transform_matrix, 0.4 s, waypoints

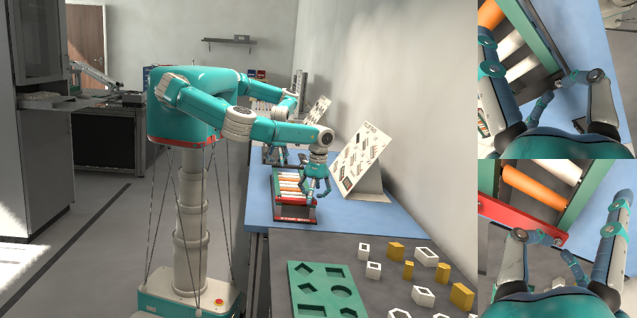R 559 -211 90, 0 0 -100, 100 -2 0, 19, tips 0 -16 111, 91 0 113, 0 17 111, -96 0 109. L 336 150 89, 1 -1 -100, -87 -50 0, 19, tips 0 16 111, 96 0 109, 0 -16 111, -96 0 108. Base. Camera 696 -1468 559, -30 91 -27, 94 33 6
right matrix: 0.019 1.000 -0.002 0.559 1.000 -0.019 -0.002 -0.211 -0.002 -0.002 -1.000 0.090; gripper: 0.019; thumb: 0.000 -0.016 0.111; index: 0.091 0.000 0.113; middle: 0.000 0.017 0.111; ring: -0.096 0.000 0.109
left matrix: 0.496 -0.868 0.005 0.336 -0.868 -0.496 -0.005 0.150 0.007 -0.002 -1.000 0.089; gripper: 0.019; thumb: 0.000 0.016 0.111; index: 0.096 0.000 0.109; middle: 0.000 -0.016 0.111; ring: -0.096 0.000 0.108
base: 0.000 0.000 0.000

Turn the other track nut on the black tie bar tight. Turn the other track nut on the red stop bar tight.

right matrix: 0.067 0.998 0.004 0.464 0.998 -0.067 -0.003 -0.239 -0.003 0.005 -1.000 0.107; gripper: 0.023; thumb: 0.000 -0.018 0.111; index: 0.095 0.000 0.109; middle: 0.000 0.018 0.111
left matrix: 0.640 -0.769 0.012 0.432 -0.769 -0.640 0.002 0.180 0.006 -0.010 -1.000 0.105; gripper: 0.023; thumb: 0.000 0.018 0.111; index: 0.095 0.000 0.109; middle: 0.000 -0.018 0.111
